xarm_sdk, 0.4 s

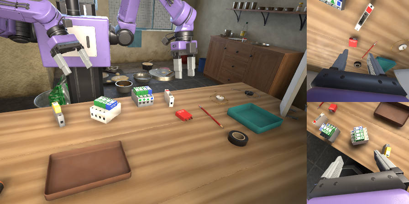R 403 42 160, 37 44 -82, 77 -64 0, 94. L 494 440 161, 25 9 -96, -37 93 0, 58. Camera 1096 146 382, -85 25 -47, 24 97 7
right.set_servo_cartesian([402.7, 41.5, 160.0, 179.7, -35.0, 50.5])
right.set_gripper_position(850)
left.set_servo_cartesian([494.0, 439.8, 161.1, -179.8, 15.4, -158.5])
left.set_gripper_position(525)

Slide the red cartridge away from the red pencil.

finish()
